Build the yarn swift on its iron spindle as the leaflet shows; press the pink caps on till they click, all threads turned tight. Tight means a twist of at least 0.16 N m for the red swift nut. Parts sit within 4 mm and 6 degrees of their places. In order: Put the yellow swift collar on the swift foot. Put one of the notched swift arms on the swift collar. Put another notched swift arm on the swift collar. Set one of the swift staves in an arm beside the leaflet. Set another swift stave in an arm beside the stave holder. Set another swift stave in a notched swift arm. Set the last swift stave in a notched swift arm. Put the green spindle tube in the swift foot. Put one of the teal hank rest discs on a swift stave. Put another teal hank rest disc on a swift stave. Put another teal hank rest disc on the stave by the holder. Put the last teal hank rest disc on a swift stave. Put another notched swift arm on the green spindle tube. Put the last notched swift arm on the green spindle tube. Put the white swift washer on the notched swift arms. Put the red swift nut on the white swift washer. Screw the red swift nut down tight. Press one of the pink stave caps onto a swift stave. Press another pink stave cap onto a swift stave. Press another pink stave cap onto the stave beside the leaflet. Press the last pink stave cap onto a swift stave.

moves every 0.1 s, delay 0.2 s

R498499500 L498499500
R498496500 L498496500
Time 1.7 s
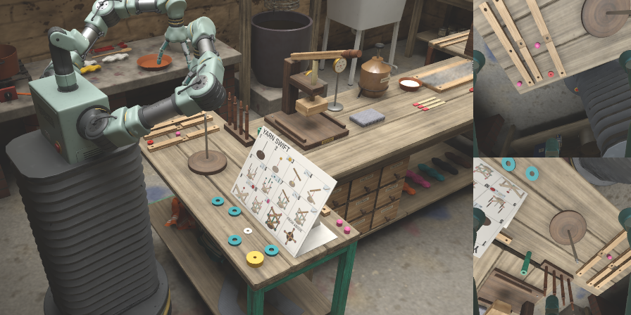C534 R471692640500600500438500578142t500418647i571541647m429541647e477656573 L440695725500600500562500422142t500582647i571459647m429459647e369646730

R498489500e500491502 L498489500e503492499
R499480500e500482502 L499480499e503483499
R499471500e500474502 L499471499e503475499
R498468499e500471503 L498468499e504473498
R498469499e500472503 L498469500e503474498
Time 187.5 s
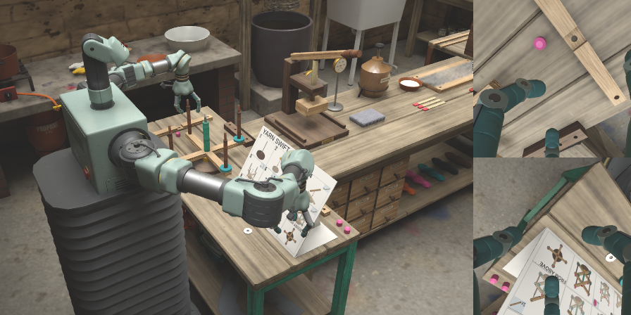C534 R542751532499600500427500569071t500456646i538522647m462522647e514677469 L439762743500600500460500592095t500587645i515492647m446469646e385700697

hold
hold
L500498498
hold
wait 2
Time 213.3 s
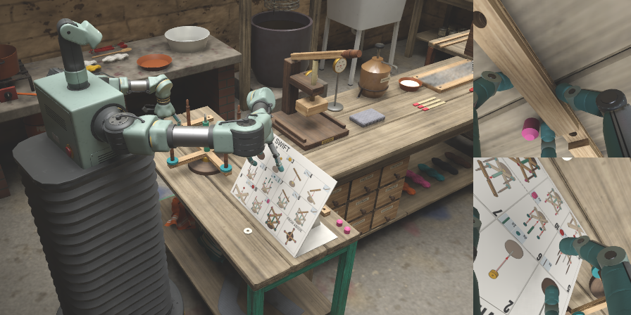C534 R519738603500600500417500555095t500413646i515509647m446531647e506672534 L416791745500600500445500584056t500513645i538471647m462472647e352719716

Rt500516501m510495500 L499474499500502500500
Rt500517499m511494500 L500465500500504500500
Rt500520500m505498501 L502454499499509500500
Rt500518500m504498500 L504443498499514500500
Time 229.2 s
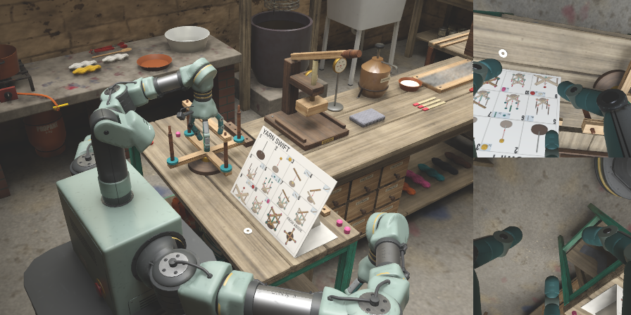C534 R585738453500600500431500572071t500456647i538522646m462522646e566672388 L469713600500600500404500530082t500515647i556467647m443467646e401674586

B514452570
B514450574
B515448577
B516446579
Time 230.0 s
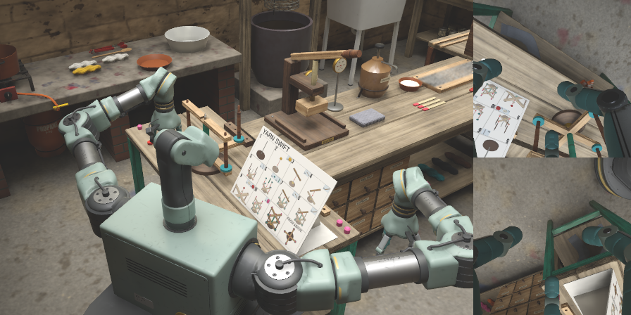C534 R609739498500600500406500535071t500456647i538522646m462522646e621672432 L440713580500600500401500485082t500515647i556467647m443467646e385674537

B517443585
B517443584
B517444582
B517446580
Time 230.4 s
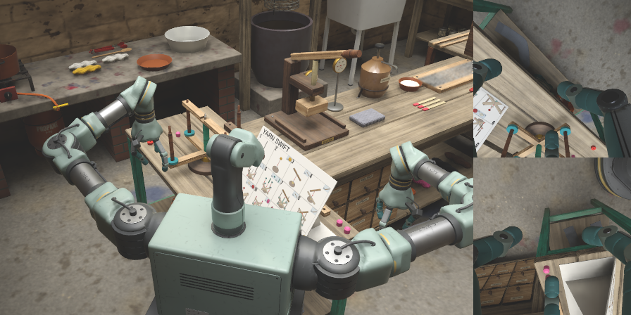C534 R613739527500600499401500510071t500456647i538522646m462522646e641672466 L429713563500600500408500460082t500515647i556467647m443467646e386674508

B516447578
B515449575
B514452572
B513454568
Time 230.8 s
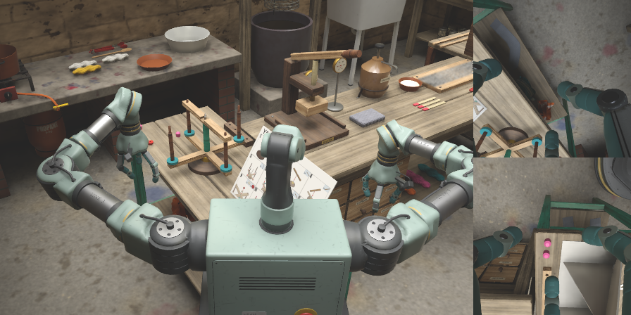C534 R610739555500600499401500486071t500456647i538522646m462522646e651672502 L422713546500600499420500440082t500515647i556467647m443467646e394674482

B512457564
B511460559
B510463553
B509467548
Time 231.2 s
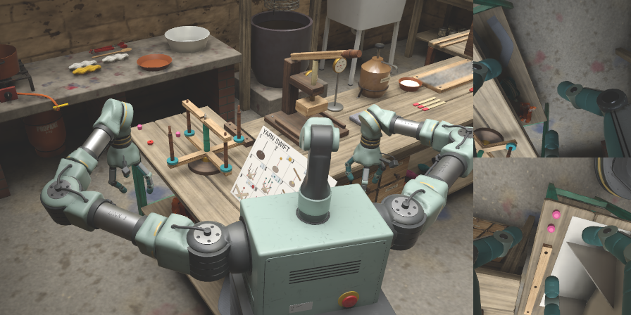C534 R601739576500600499406500466071t500456647i538522646m462522646e653672532 L420712530500600500434500425082t500515647i556467647m443467646e404674462

B508471542
B506475536
B505480530
B504485524
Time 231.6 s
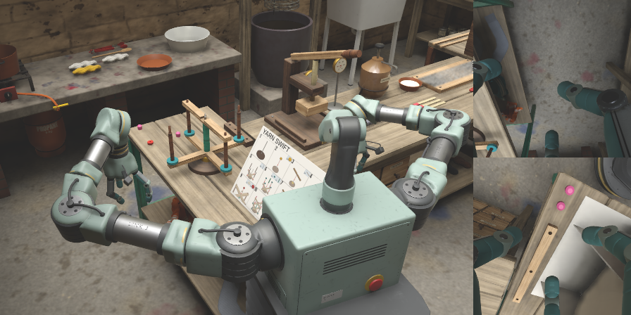C534 R594739591500600499411500454071t500456647i538522646m462522646e651672552 L420713520500600499445500416082t500515647i556467647m443467646e414674451

B503489516
B501493509
hold
hold
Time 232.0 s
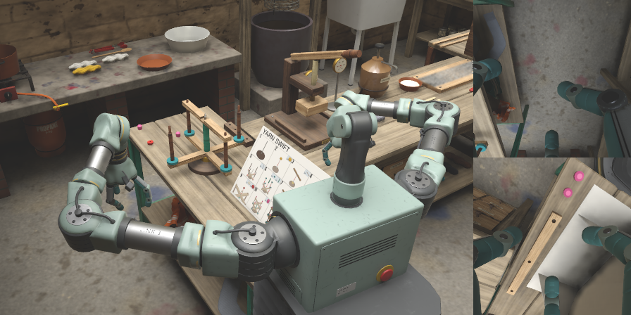C534 R589739596500600499415500448071t500456647i538522646m462522646e650672560 L421713514500600499451500413082t500515647i556467647m443467646e418674446

hold
hold
hold
hold
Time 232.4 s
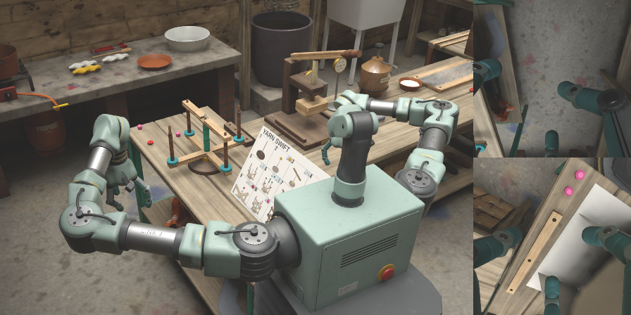C534 R589738596500600500415500448071t500456647i538522646m462522646e650672560 L420713514500600500451500413082t500515647i556467647m443467646e418674446

hold
hold
hold
R496506504
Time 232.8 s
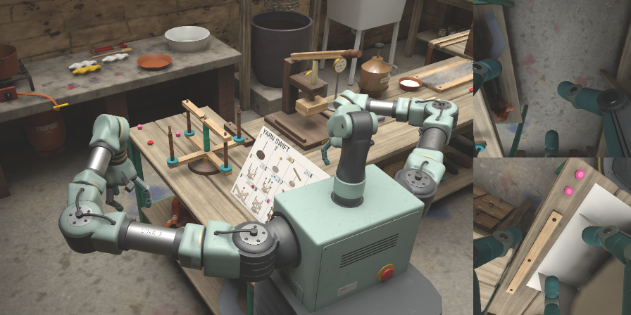C534 R589739597500600499415500448071t500456647i538522646m462522646e650672560 L421713514500600499451500413082t500515647i556467647m443467646e418674446

R492514510
R486525517
R483533521
R478542524
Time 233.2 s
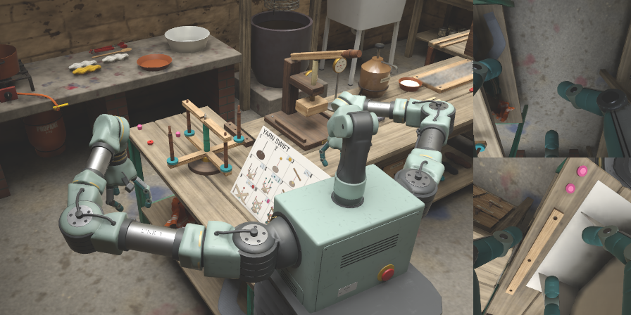C534 R587743600500600499415500448071t500456647i538522646m462522646e646675563 L420713514500600500451500413082t500515647i556467647m443467646e418674446

R475549525
R474554523
R476555520
R480550515
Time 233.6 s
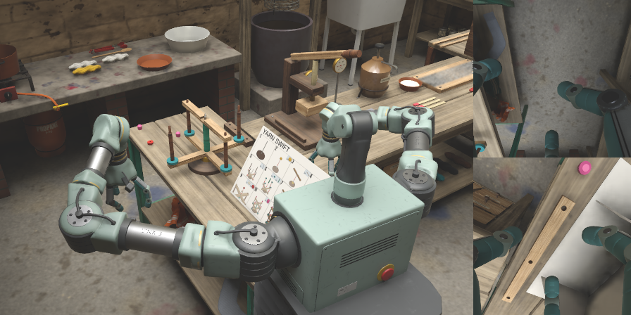C534 R578760609500600499415500448071t500456647i538522646m462522646e633684568 L420713514500600499451500413082t500515647i556467647m443467646e418674446

R484544511
R490535506
R495526502
R499515500
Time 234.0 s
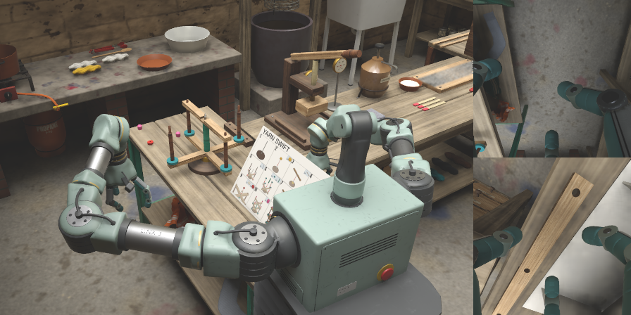C534 R572777613500600499415500448071t500456647i538522646m462522646e622694569 L420713514500600499451500413082t500515647i556467647m443467646e418674446

hold
R501501499501499500500
hold
R501498498501500500500
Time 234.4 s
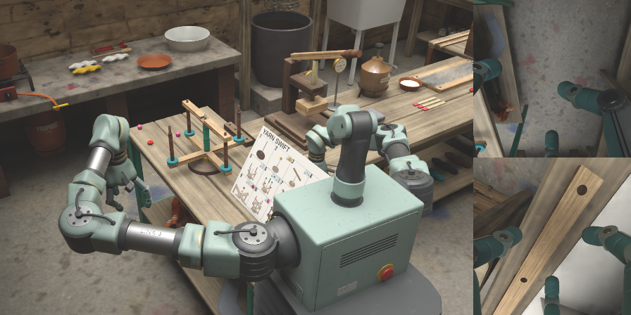C534 R571781614500600500415500448071t500456647i538522646m462522646e621697569 L420713514500600500451500413082t500515647i556467647m443467646e418674446

hold
R501498499
R501499499
R501504500
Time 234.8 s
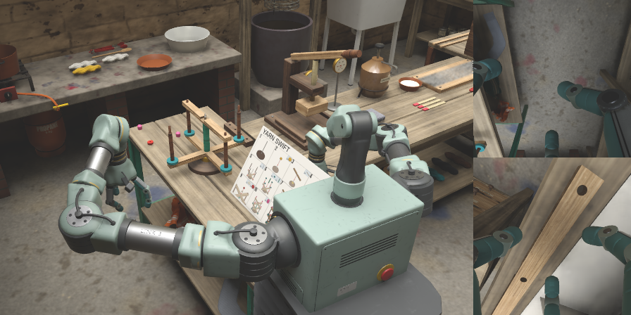C534 R571781614500600500415500448071t500456647i538522646m462522646e621697569 L420713514500600499451500413082t500515647i556467647m443467646e418674446

R501509499
R500514499
R500516499
R500516499
R501515499
